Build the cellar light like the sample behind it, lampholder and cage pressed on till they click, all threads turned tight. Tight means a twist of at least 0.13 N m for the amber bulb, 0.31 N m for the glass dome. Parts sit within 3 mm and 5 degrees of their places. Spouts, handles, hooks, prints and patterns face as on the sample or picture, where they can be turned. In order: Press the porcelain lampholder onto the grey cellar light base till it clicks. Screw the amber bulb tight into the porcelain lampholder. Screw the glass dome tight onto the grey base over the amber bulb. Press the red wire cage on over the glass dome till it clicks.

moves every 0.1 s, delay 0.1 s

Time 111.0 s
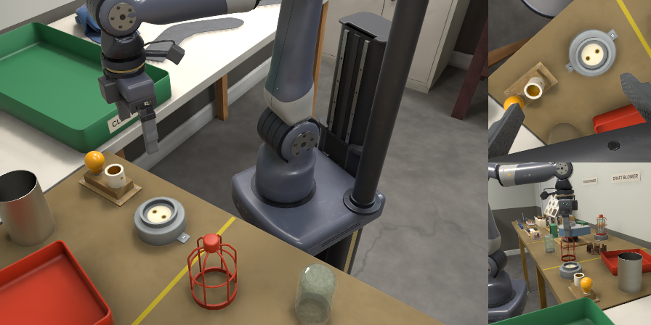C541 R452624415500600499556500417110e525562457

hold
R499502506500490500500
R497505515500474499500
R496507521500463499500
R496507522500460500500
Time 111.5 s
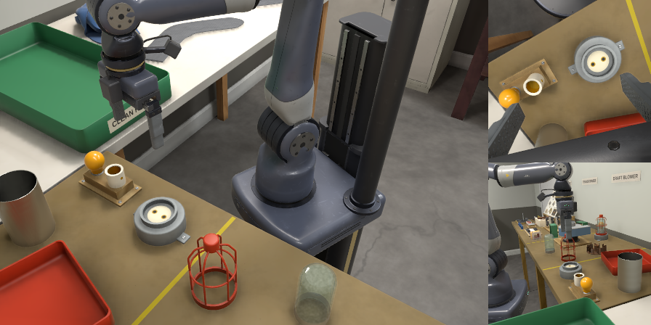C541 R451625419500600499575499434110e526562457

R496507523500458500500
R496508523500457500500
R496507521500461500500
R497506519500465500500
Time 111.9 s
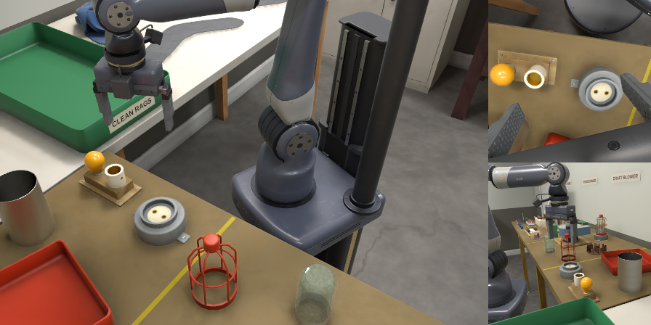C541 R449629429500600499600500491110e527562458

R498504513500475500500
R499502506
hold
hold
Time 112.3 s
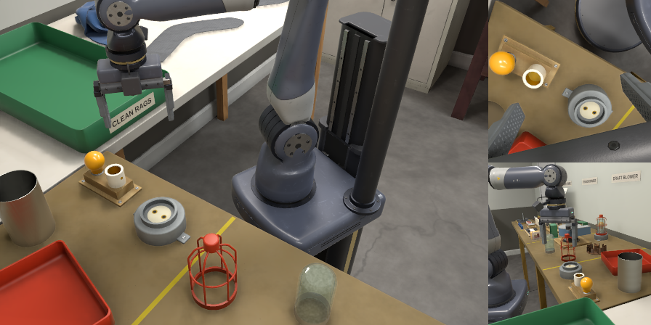C541 R448630433500600500598500520110e528562458

R498501499500498500460
R491507498500490500460
R482514496500480500460
R475521494500472500465
R471527492500465500500
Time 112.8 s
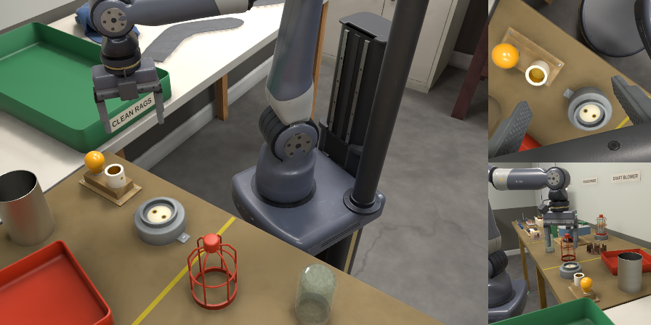C541 R444633432500600500594500534087e524562457

R473531493500464500500
R477532495500466501500
R486526497500477501500
R493519499500488500500
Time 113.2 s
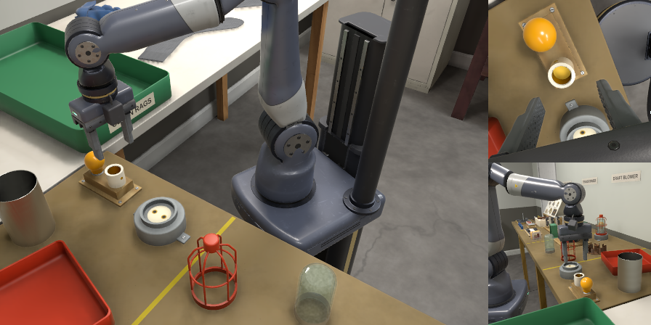C541 R433646429500600500564500577061e510563452

R498510500499495500500
R500503500
hold
hold
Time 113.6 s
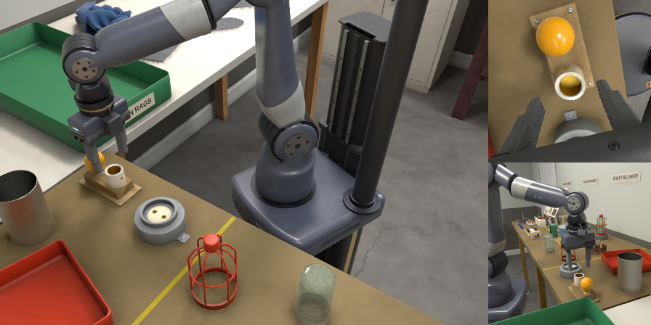C541 R431652429500600500555500584061e507564451

R500512501500500500492
R500524501
R500525501
R501519501
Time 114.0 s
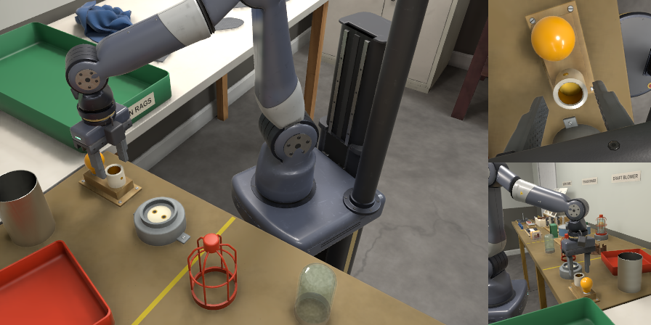C541 R431658429500600500555500584053e505564451

R501510501
hold
hold
R500500500500501500460
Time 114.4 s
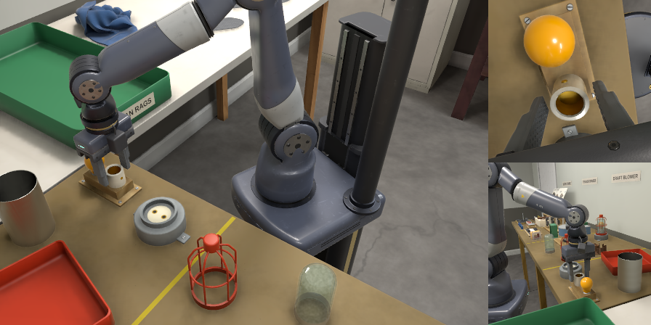C541 R431662429500600500555500584053e503565450

R500500500500501500460
R500499500500500500460
R500499501500499500460
hold
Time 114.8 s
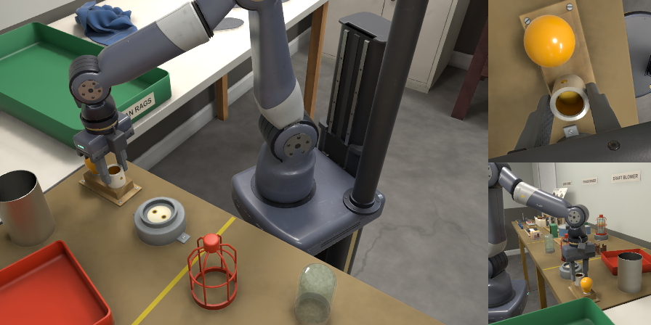C541 R431662429500600500555500583037e503565450

hold
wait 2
R503490498
R506480495
R516480486500501500500
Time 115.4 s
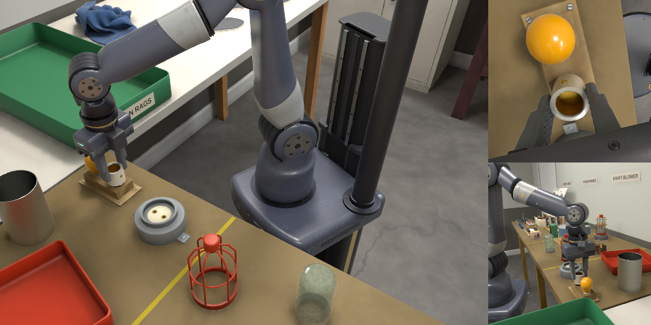C541 R431659429500600500555500583037e504565450

R526484476
R534489469
R537493467500500500500
R537496467
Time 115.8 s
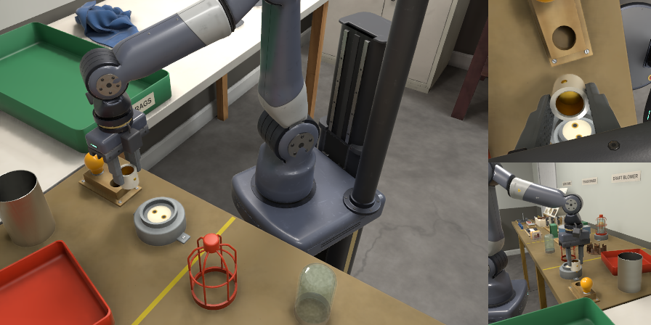C541 R443653417500600500556500583037e512563451

R533499469
R526503476
R517506485
R509505493
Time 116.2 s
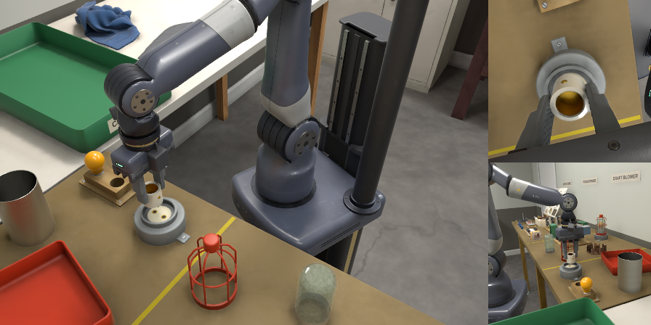C541 R456654405500600501556500583037e518562452

R502501498500501500500
hold
hold
R500500501
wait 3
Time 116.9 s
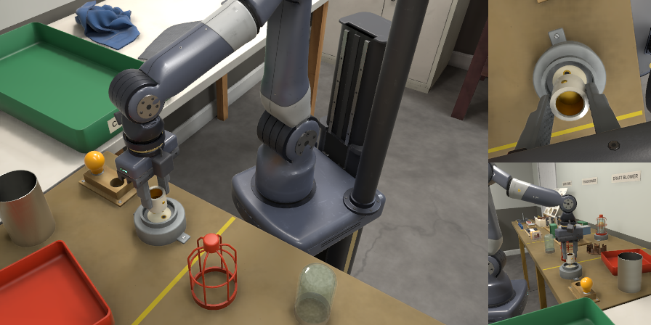C541 R457655404500600501557500582037e518562452

hold
R500504501
R500508501
R500507501
R500506501
R501506501
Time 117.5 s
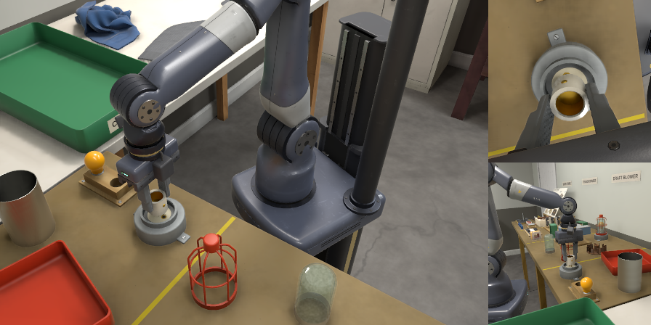C541 R457657404500600501557500582037e517562451

R501506500
R500509501
R500512501
R500513501
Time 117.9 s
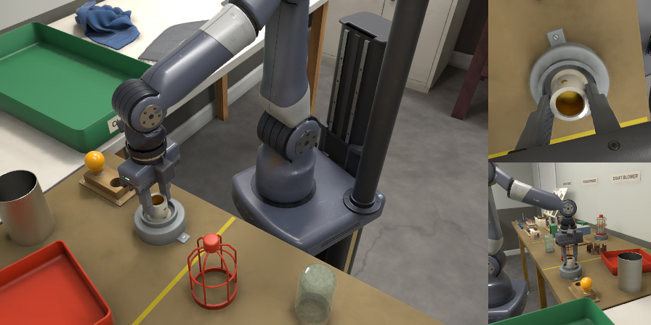C541 R457660404500600500556500583037e516563450

R500512501500500500500
R500513501
R500514501
hold
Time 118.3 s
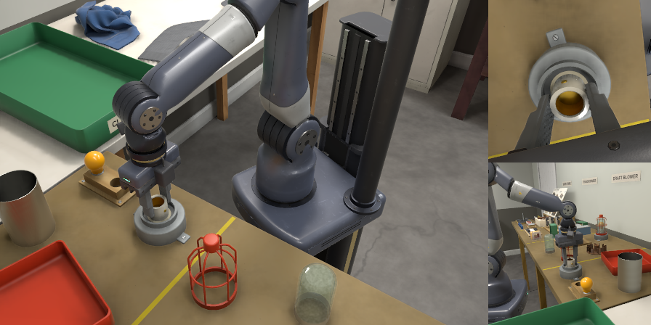C541 R457661404500600500556500583037e516563450

hold
R500509501
R500504501
R500501501
R500499501
R500498501
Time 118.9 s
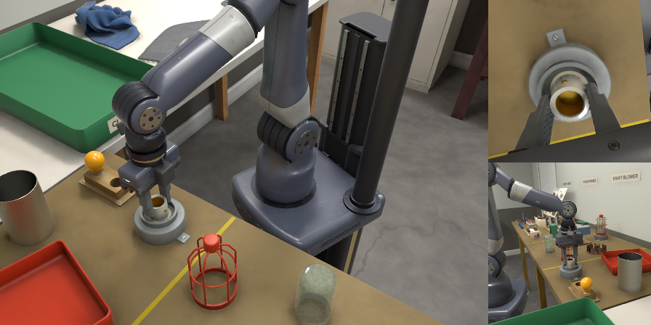C541 R457661404500600500556500583037e516563450

hold
hold
R500498501500500500515
hold
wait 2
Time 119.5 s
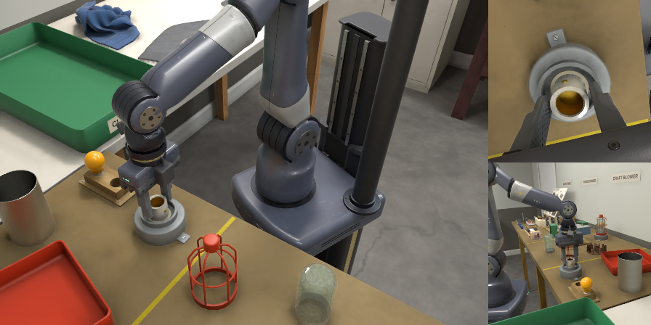C541 R457660404500600500556500583052e517563450

hold
hold
R500489501500498500511
R498477503500496500500
R490474509500493500500
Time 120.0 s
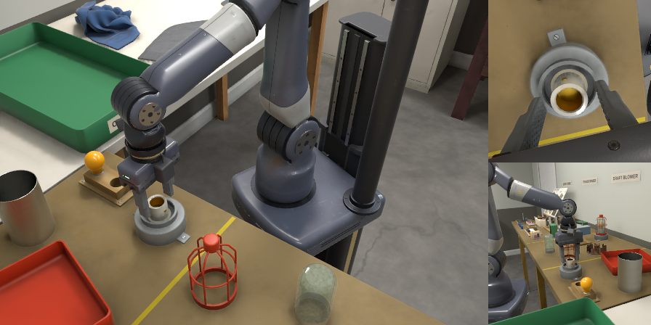C541 R457657404500600500554500584062e517562451

R482480515500490500500
R473486523500488500500
R466491529500487500500
R463496531500486500500
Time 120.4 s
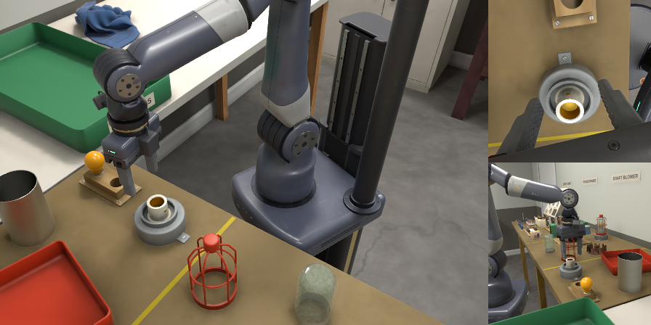C541 R448649412500600500541500591063e518562452

R462499532500486500500
R463500532500486500500
R463500531500486500500
R464501531500486500500
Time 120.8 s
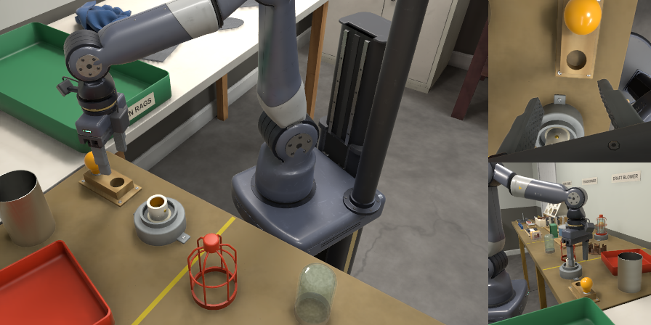C541 R430648428500600499518500598063e507564451

R467504528501487501500
R475507522501490501500
R484509514500493500500
R493506506
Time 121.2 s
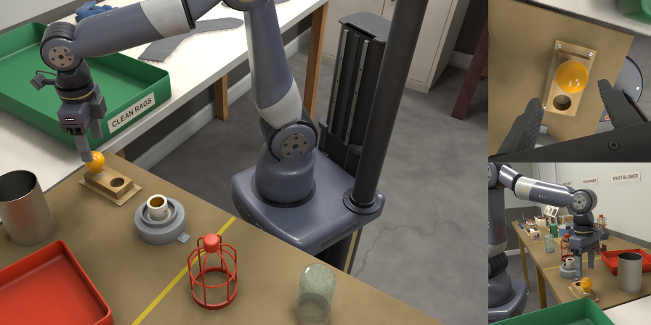C541 R419651438501600500502500600063e498566452

hold
R501499500
hold
hold
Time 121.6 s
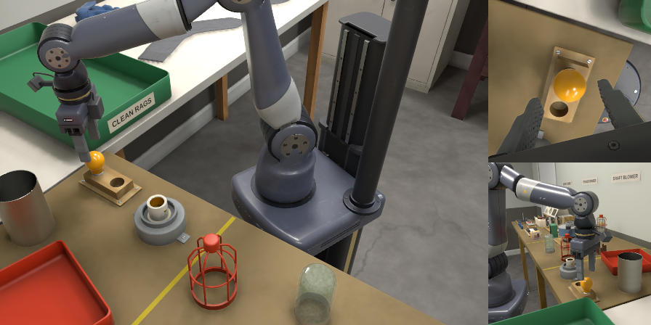C541 R418651438500600500502500600063e497567452

hold
hold
R501499499
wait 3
R500509501500500501494
R501519501
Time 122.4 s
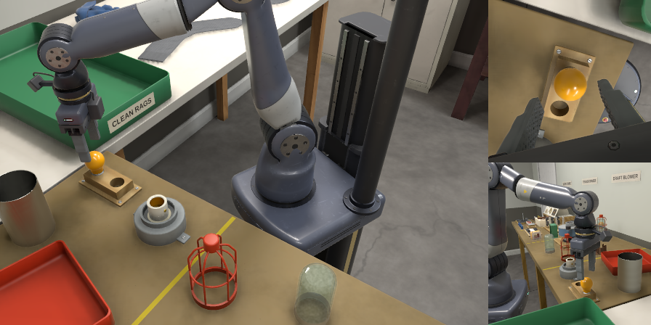C541 R418651438500600500502500600063e497566452

R501524501500500500496
R500523501
R500519501
R501513501
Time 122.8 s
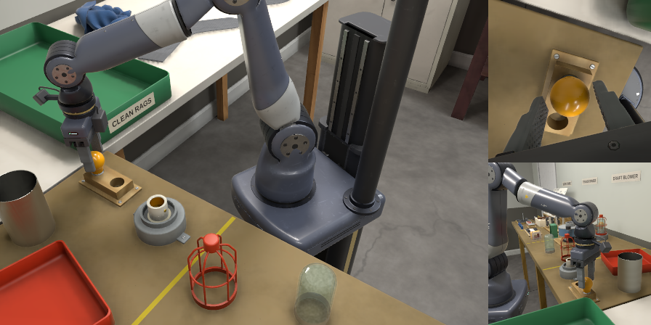C541 R418661438500600500502500600053e494567451

R501507501
hold
hold
R500499500500500500494
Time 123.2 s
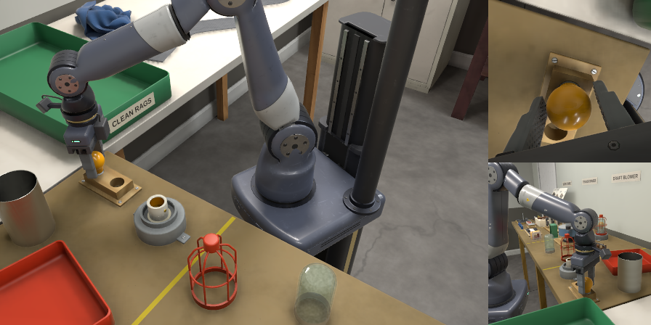C541 R418664438500600500502500600053e493568451

hold
R501500500500500500494
hold
R500500500500500500494
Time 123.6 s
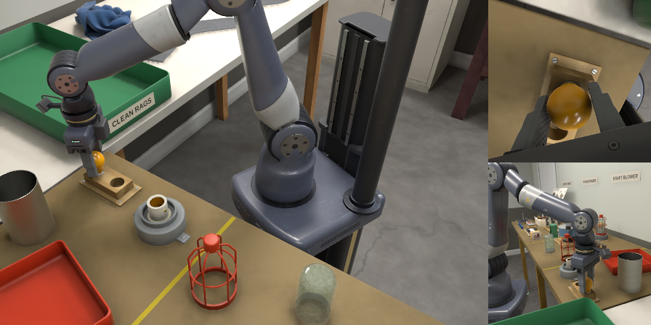C541 R418664438500600500502500600043e493568451

hold
hold
hold
R501486501500498500494
R502472500500495500500
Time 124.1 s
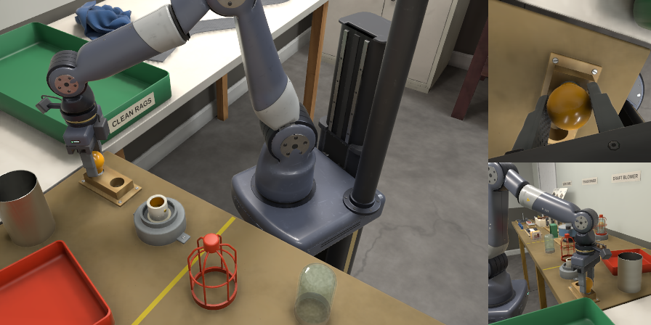C541 R418664438500600500501500600041e493568451

R508466495500493500500
R515470487500493500500
R525475478500491500500
R533482472500489500500
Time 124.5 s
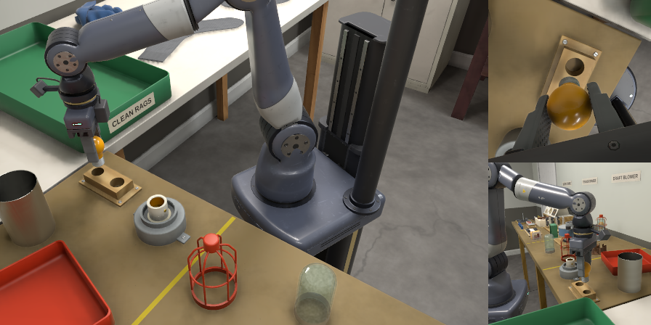C541 R424649432499600500489500599041e503565451

R538488469500488500500
R538492470500488499500
R539493469499488499500
R538494469499489499500
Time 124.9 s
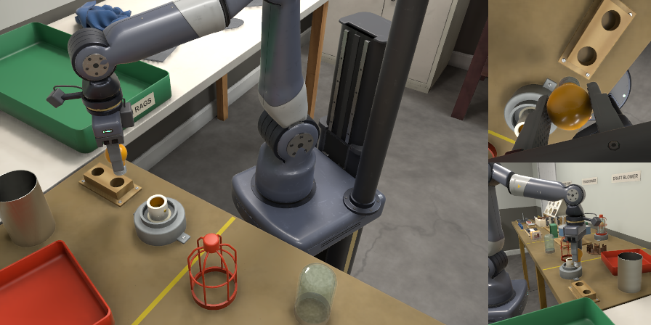C541 R439645420499600501473499596041e512563452

R538496469500489500500
R535499471500490500500
R526504478499492499500
R517507486499494499500
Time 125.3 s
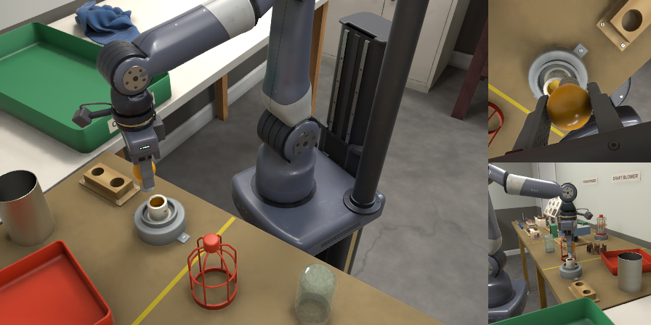C541 R456645406499600500457499590041e521562454

R507506494
R502502499
hold
hold
hold
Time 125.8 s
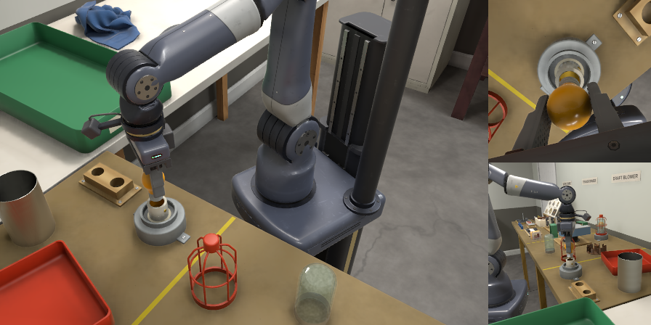C541 R458646404500600500455500589041e521562454

hold
R499500500
hold
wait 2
R500502501
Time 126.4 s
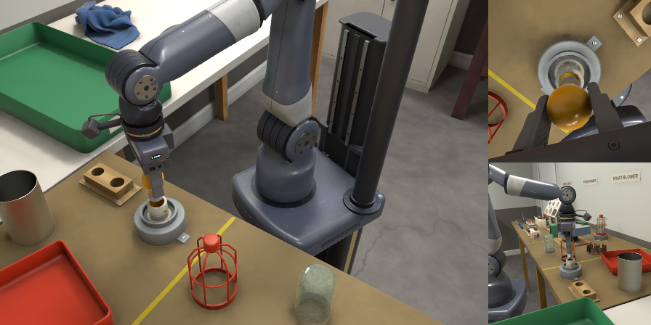C541 R457646404500600500455500589041e521562454

R500505501
R500507501
R500507501
R500506500
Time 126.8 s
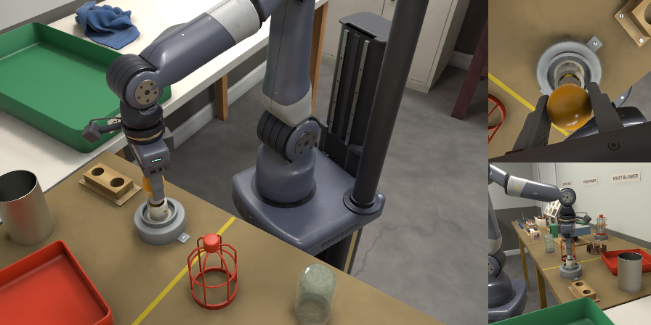C541 R457649404500600500455500589041e520562453

R500505500
R500505501
R500505501500503500500
R500503500500522500500
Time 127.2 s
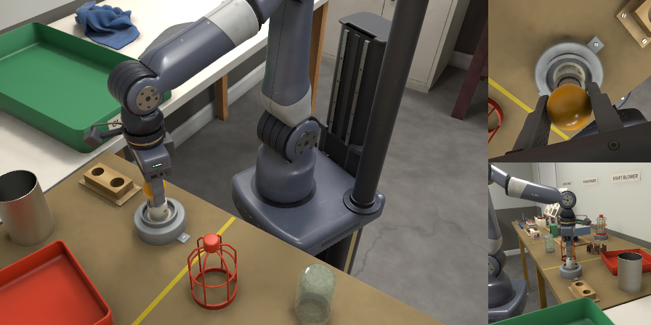C541 R457651404500600500455500589041e520562453

R500502500500543500500
R500503500500552500500
R500503500500554501500
R500502500500554501500
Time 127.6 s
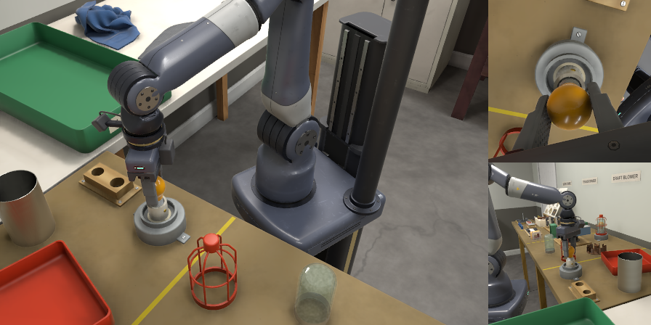C541 R457651404500600500515500599041e519562452

R500502500500555500500
R499502500500555500500
R499502501500554501500
R500502501500555501500
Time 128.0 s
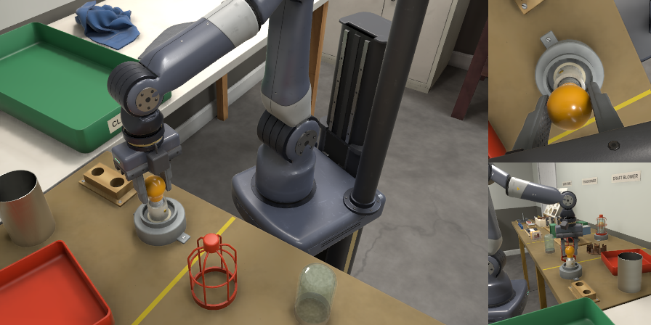C541 R457651404500600500588500548041e519562452

R499502501500554501500
R499502500500554500500
R499502501500555500500
R499502501500555501500
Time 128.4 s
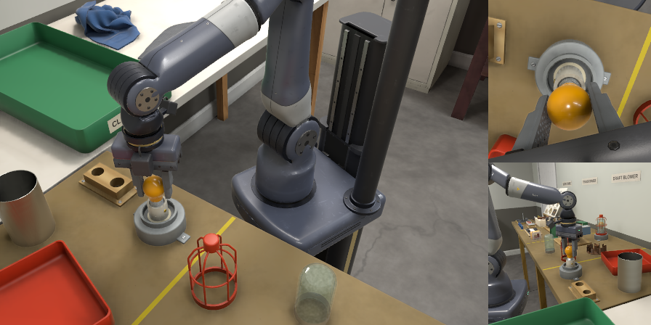C541 R457651404500600500598500480041e519562452

R500502501500555501500
R499502501501554501500
R499502501501555501500
R500502501501555501500
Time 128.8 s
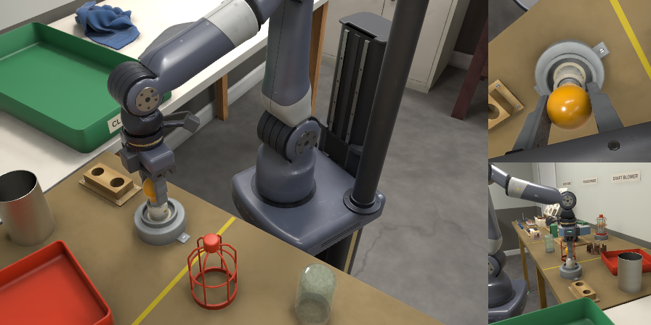C541 R457652404500600500545500411041e519562452

R500502501501555501500
R500502501501555501500
R500502501501554501500
R500502501501554500500
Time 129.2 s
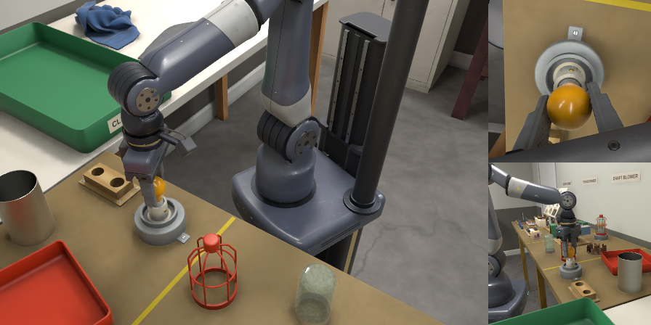C541 R457652404500600500466500406041e519562452

R500502501500555500500
R500502501500555501500
R500502501501554500500
R500502501500554500500
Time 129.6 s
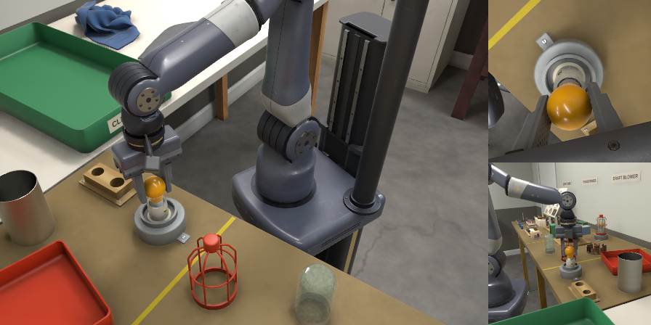C541 R457652404500600500408500461041e519562452

R500502501500554501500
R500502501500554500500
R500502501500552500500
R500502501500544500500
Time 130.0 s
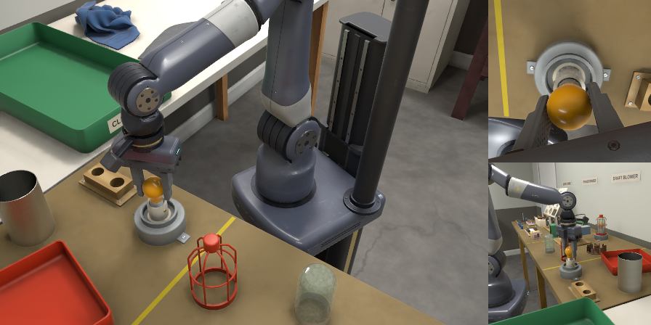C541 R457652404500600500405500530041e519562452

R500502500500533500500
R500502500501519500500
R500502500500507500500
hold
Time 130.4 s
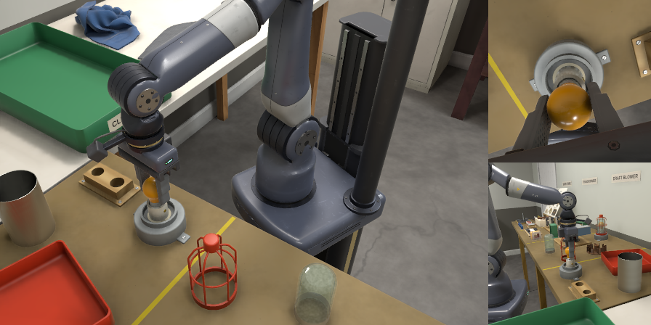C541 R457652404500600500424500565041e519562452

hold
R500502501500500500510
R500502501500500500509
hold
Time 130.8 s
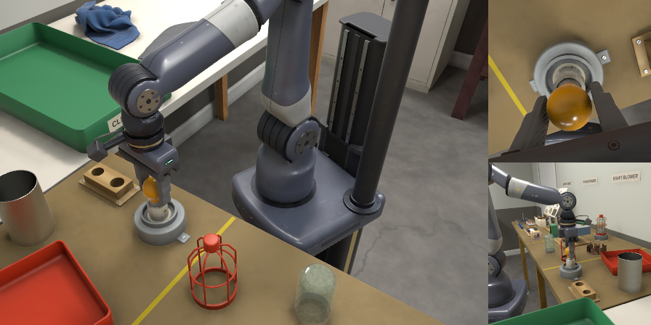C541 R457653404500600500424500565050e519562452

hold
R500499500500497500500
R500499500500478500500
R500500500500458500500
R500500501500449499500
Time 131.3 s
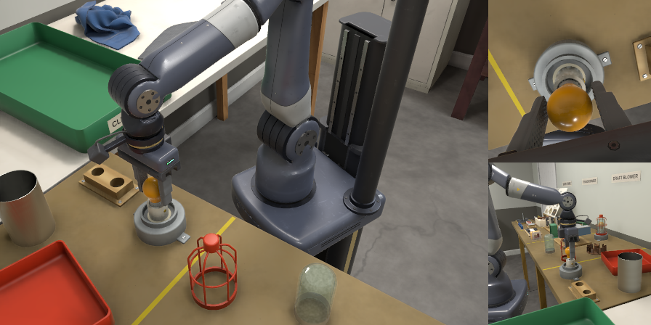C541 R457652404500600500416500554050e519562452

R500499501500448499500
R500499501500447499500
R500500501500448500500
R500500500500447500500
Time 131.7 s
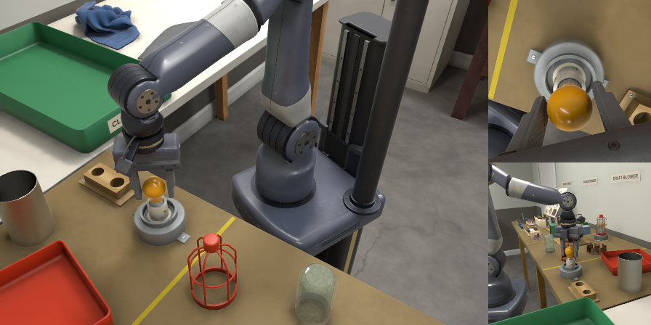C541 R457652404500600500402500480050e519562452

R500499500500447499500
R500499501500447499500
R500500501500448499500
R500500501500448499500
